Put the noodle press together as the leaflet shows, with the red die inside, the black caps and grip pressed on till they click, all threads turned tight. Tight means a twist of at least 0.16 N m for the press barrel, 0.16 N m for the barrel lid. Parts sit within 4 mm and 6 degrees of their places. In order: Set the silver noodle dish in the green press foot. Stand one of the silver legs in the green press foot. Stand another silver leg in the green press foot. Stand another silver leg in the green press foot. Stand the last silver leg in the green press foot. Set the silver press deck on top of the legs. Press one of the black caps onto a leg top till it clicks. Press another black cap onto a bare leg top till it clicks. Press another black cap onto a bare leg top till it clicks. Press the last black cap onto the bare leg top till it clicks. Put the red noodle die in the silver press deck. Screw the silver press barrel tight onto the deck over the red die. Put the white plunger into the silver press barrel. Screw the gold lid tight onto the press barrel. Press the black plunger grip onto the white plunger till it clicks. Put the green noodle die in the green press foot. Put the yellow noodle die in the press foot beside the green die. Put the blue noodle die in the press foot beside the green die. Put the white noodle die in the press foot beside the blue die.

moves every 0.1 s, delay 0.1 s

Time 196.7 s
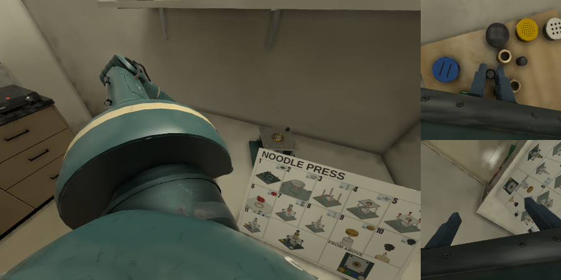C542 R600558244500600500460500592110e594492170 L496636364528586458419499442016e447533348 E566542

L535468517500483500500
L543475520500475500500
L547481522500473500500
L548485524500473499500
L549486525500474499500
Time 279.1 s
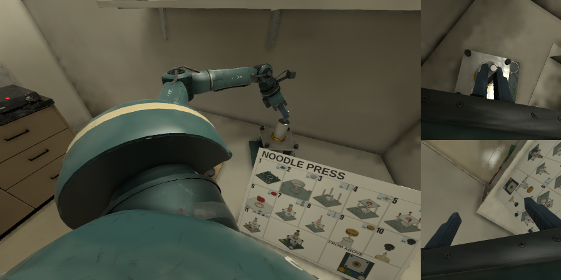C542 R600558244500600500460500592110e594492170 L584587385564577494491499400011e481544359 E566542

L500505500
L500506500
L500504500
hold
hold
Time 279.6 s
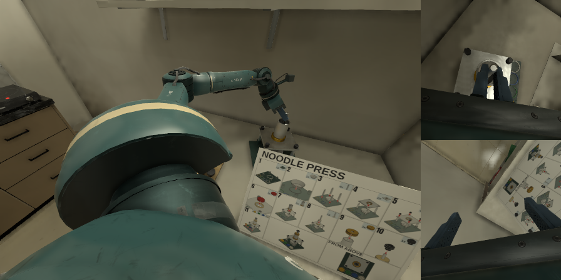C542 R600558244500600500460500592110e594492170 L585590385564577493491499400011e481544359 E566542

L500500500500500500517
hold
hold
hold
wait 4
L500489500
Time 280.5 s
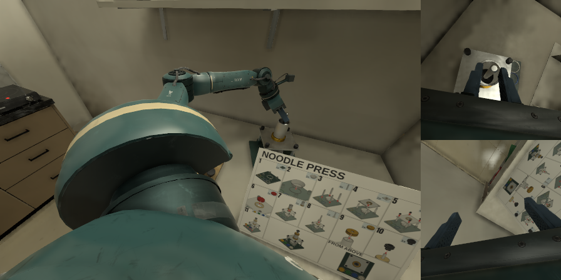C542 R600558244500600500460500592110e594492170 L585590385564577493491499400028e481544359 E566542

L498477500
L490468500500499500500
L481468500499497500540
L473482502495487502540
L468501503491476504540
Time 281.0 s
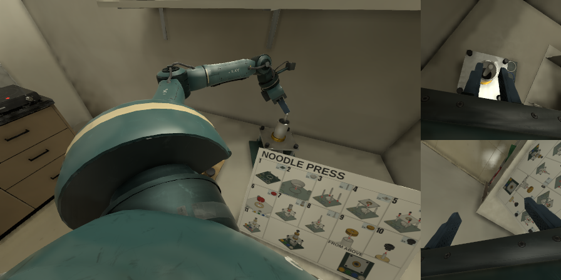C542 R600559244500600500460500592110e594492170 L580578385564577495494498400028e476541358 E566542

L461515503490471505536
L455522503490470505500
L451525503489470505500
L450525503489470504500
L449526503489470505500
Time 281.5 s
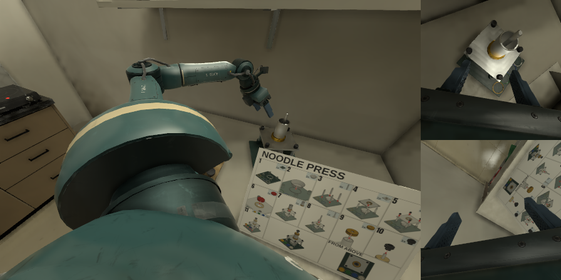C542 R600558244500600500460500592110e594492170 L559585387555582511543483412073e458537354 E566542

L449526503489471505500e472493486
L449527503489471505500
L449526502490471505500
L449526501490471505500
L449526501490470505500
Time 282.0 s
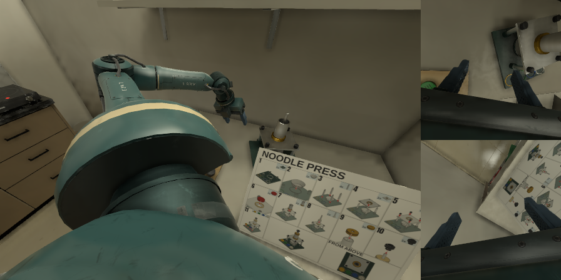C542 R600558244500600500460500592110e594492170 L531599388539590521584475452073e443532346 E566542

L448526501489470505500
L448526501489471505500e488495490
L449525501490471505500
L449525500490471505500
L449526500489470505500
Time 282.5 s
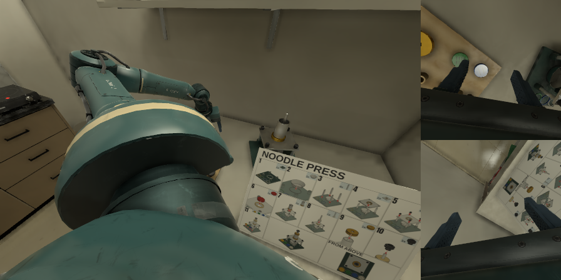C542 R600558244500600500460500592110e594492170 L503613389519596519597479508073e436528340 E566542

L450526500489470504500
L454524499490471505500
L458523498490472505500e501505502
L466522499492478504500e502507503
L474521500495485502500
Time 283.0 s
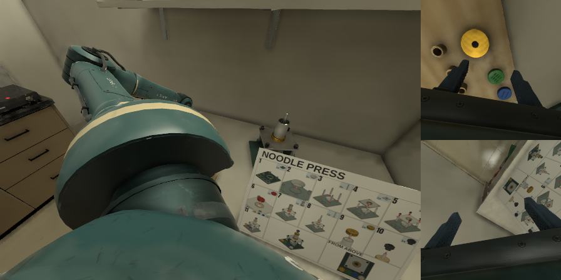C542 R600558244500600500460500592110e594492170 L477627388503600505579494561073e435527339 E566542

L482518500497492502500
L490515500
L495509500
hold
hold
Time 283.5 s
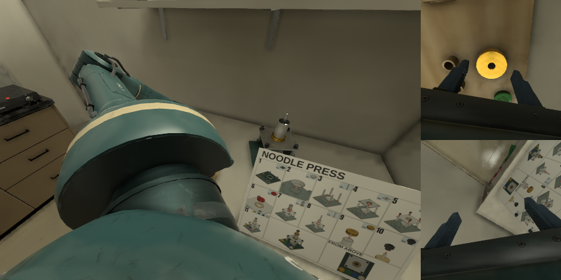C542 R600558244500600500460500592110e594492170 L468635388500600500569500573073e437529341 E566542

hold
L502509500500501500500
L502517500
L502518500
L501514500
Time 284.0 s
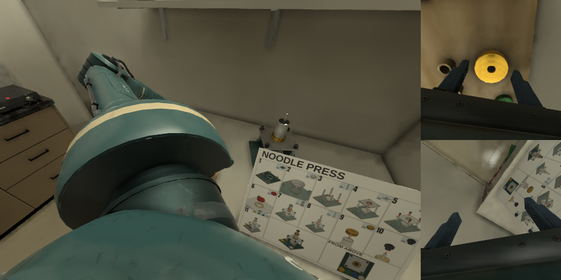C542 R600558244500600500460500592110e594492170 L469640388500600500570500572073e439531343 E566542

L500508500
hold
hold
L499500500500500500460
L500500500500500500460
L500500500500500500460
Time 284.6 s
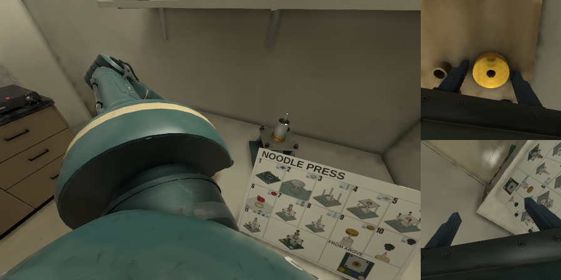C542 R600558244500600500460500592110e594492170 L469643388500600500570500572073e442532345 E566542

L500500500500501500460
L500500500500500500490
L500500500500500500490
L500500500500500500490
hold
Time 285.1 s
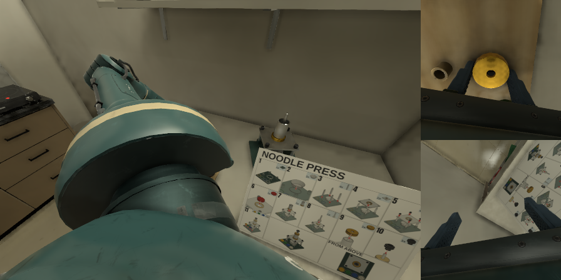C542 R600558244500600500460500592110e594492170 L469643388500600500570500572057e442532345 E566542

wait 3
L500489500
L502477500
L508464500
L516456499e486489487
L526457499500497500500e490495491
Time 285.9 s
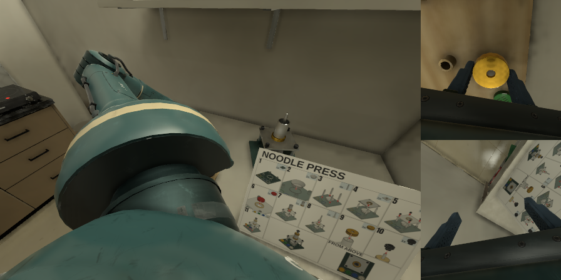C542 R600558244500600500460500592110e594492170 L470634388500600500570500572057e438529342 E566542

L535462499500494499500e498498498
L542469499500493499500e507501506
L546474499500494500500e514505512
L549477499500494500500e516510514
L549478498500493500500
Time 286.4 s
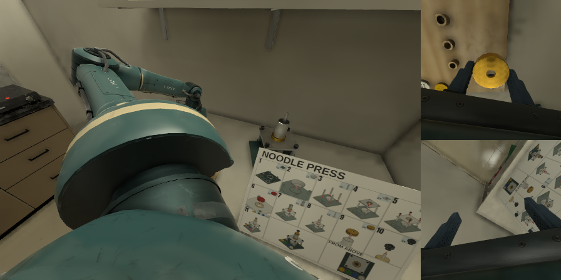C542 R600558244500600500460500592110e594492170 L490614388500600501563499578057e438528342 E566542

L549477498500493500500
L548478498500494500500
L549478499500494499500
L549478499500494499500
L549478499500494500500
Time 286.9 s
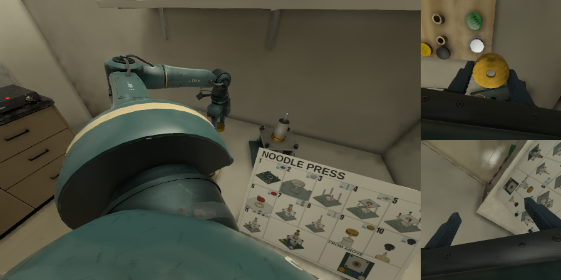C542 R600558244500600500460500592110e594492170 L516603387500600501553499585057e451534350 E566542

L549478499500494500500
L549478499500494500500
L548478498500493500500
L549478498500493500500
L549478499501494499500e549501505
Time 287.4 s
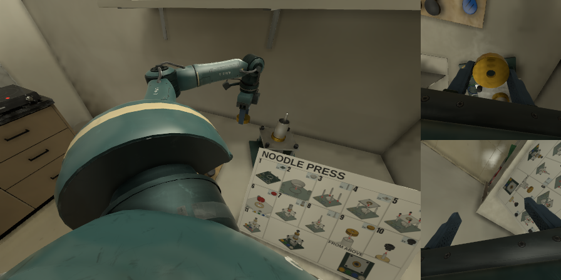C542 R600558244500600500460500592110e594492170 L542591386500600501543500591057e473542358 E566542

L549478499501494500500
L548478499500494500500
L549480498500493500500
L548484498501493499500
L543494498501494499500
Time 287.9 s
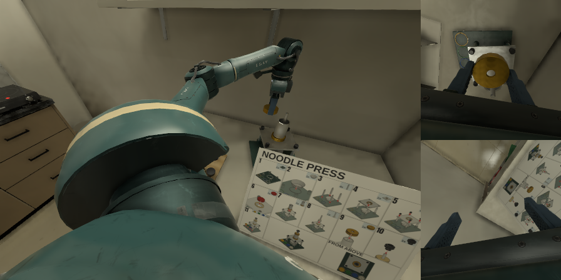C542 R600558244500600500460500592110e594492170 L569579386499600501531500595057e501541357 E566542

L535505499500496500500
L521512500500498500500
L509514500
L501510501
L500503500
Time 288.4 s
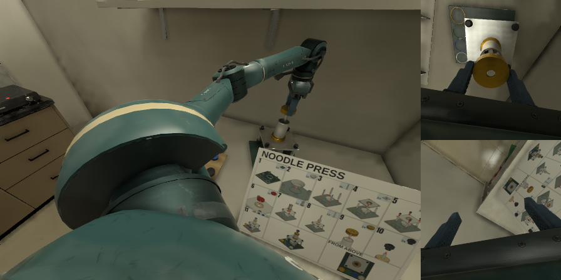C542 R600558244500600500460500592110e594492170 L584582385500600501525499597057e518540352 E566542

hold
hold
hold
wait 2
L499499500
hold
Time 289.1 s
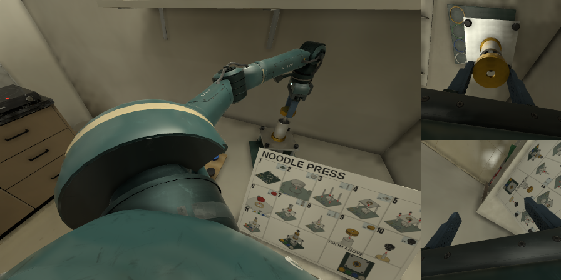C542 R600558244500600500460500592110e594492170 L584583385500600501525499597057e518540352 E566542

hold
hold
L500501500500500499500
L501503499500500497500
L501504499500500496500
L501505499
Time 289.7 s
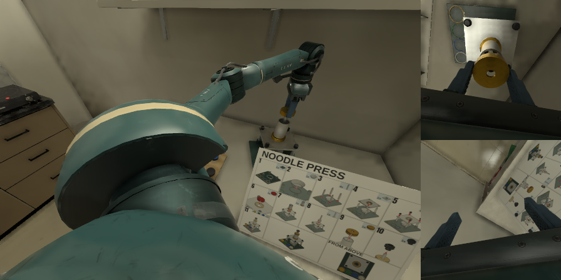C542 R600558244500600500460500592110e594492170 L584583385502600501525498597057e516541353 E566542

L500505500
L500505500
L500506500
L500506500
L500505500
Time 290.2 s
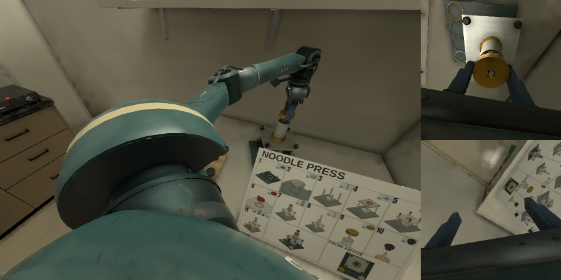C542 R600558244500600500460500592110e594492170 L585586385504600501525498597057e515543353 E566542

L500505500
L500505500
L500505500
L500505500
L500505500
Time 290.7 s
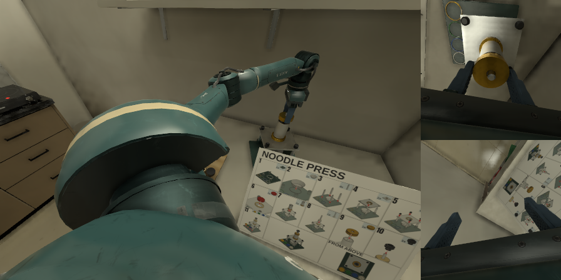C542 R600558244500600500460500592110e594492170 L585589385504600501525498597057e515544353 E566542

L500505500
L500505500
L500503500
L500502500
hold
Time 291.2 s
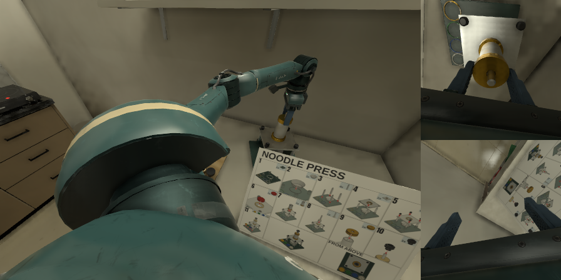C542 R600558244500600500460500592110e594492170 L585592385504600501525498597057e514545353 E566542

L500503500
L500505500
L500506500
L499500500
hold
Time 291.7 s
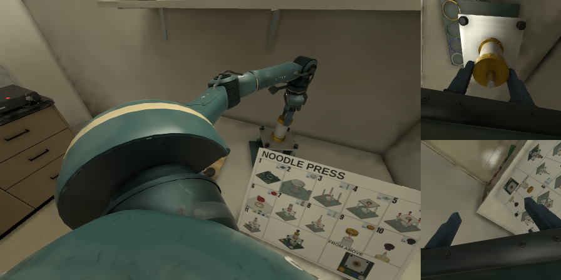C542 R600558244500600500460500592110e595492170 L585593385504600502525497597057e514545354 E566542

hold
L500499500
hold
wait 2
L500500500
L500501500
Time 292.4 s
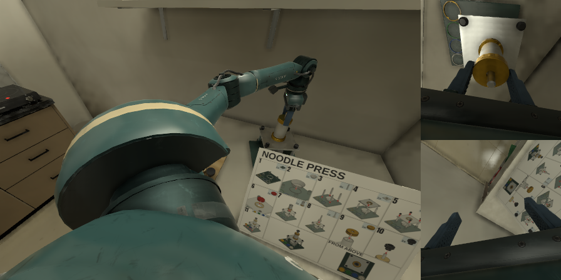C542 R600558244500600500460500592110e594492170 L585593385504600501525498597057e514545353 E566542

L500502500
hold
L500501500
L500502500
L500502499
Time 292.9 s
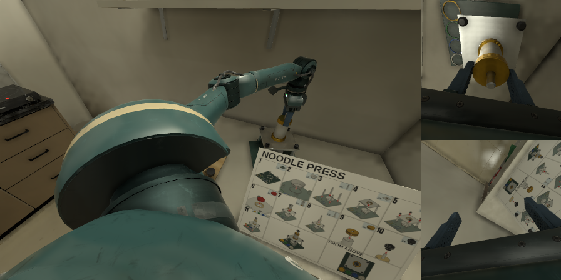C542 R600558244500600500460500592110e594492170 L585594385504600501525498597057e514546353 E566542

hold
L500502500
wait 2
L501501499
hold
L500501499
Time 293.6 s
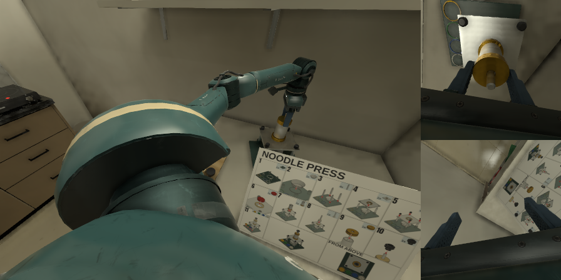C542 R600558244500600500460500592110e594492170 L585594385504600501525498597057e514546353 E566542

hold
L499501498
L499501499
L499501500
L500501501
L500501501
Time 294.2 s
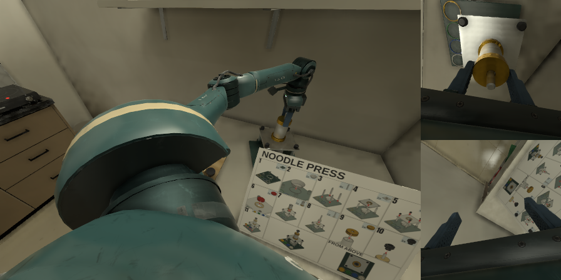C542 R600558244500600500460500592110e594492170 L584594385504600501525498597057e514546353 E566542

L500501501
L501501501
L502501501
L502501500
L502501499
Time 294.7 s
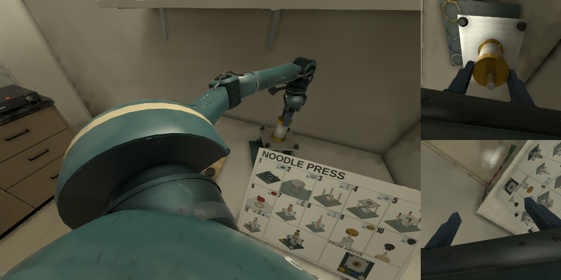C542 R600558244500600500460500592110e594492170 L585594385504600501525499597057e515546353 E566542

hold
L501501498
hold
L501501498
L501501497
L500501497
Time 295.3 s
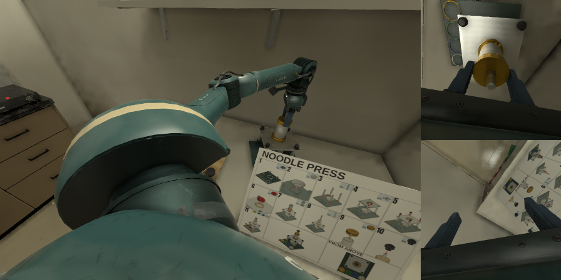C542 R600558244500600500460500592110e594492170 L585594385504600501525498597057e515546353 E566542

L499501497
hold
L500501499
hold
L501501500
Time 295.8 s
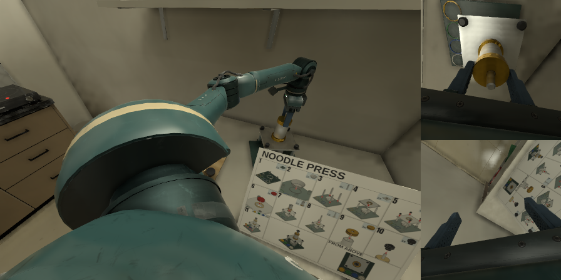C542 R600558244500600500460500592110e594492170 L584594385504600501525498597057e514546353 E566542

L501501501
hold
L500500501
hold
L500501501
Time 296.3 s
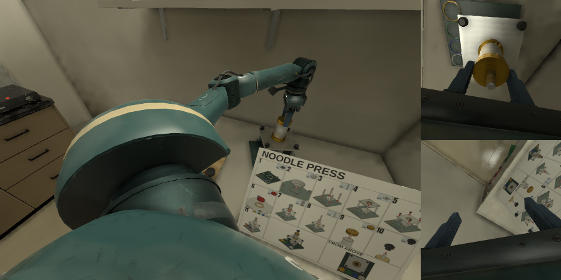C542 R600558244500600500460500592110e594492170 L585594385504600501525498597057e514546353 E566542

hold
L499501500
L499501501
L499501502
L499501502
L499501503
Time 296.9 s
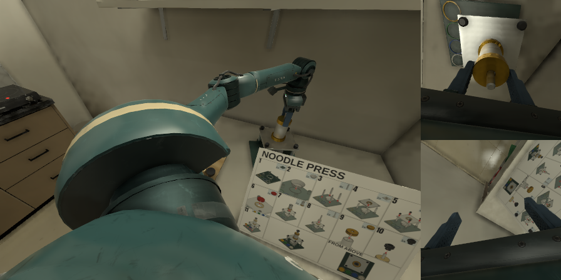C542 R600558244500600500460500592110e594492170 L584594385504600501525498597057e514546353 E566542

hold
L499501504
L500501505
L500501504501499500500
L500501504
L500501503
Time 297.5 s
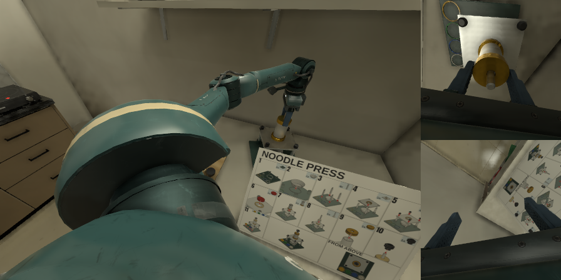C542 R600558244500600500460500592110e594492170 L585594386504600500525499597057e515546353 E566542

L500502502500500500500
L500501501
L500500501
L500499500
L500498499
L500499499
